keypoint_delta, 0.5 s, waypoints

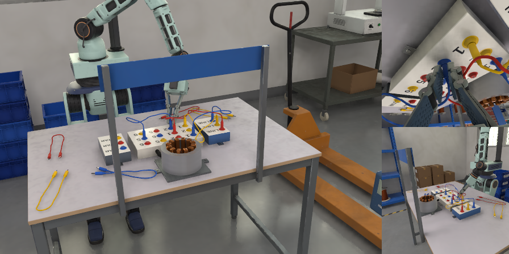R -102 666 1561, -15 82 -56, 97 0 -25, 11. Base. Camera 1546, -1 41 91, 100 3 0

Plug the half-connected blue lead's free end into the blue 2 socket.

R500495498510503501489504506 B500500500
